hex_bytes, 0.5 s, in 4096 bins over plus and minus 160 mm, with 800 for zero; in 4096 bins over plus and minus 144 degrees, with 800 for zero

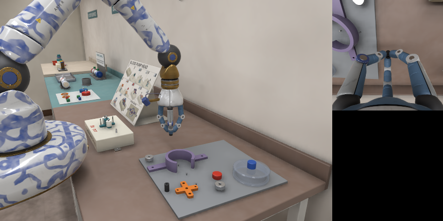R 11 336 810, 1 100 0, 5 0 100, 8, tips 0 -12 146, 11 7 146, -10 5 146. Base. Camera 411, -1 31 95, 100 2 0

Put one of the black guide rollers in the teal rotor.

D94A716A3802804800FFF800800800800800800800800800800800800
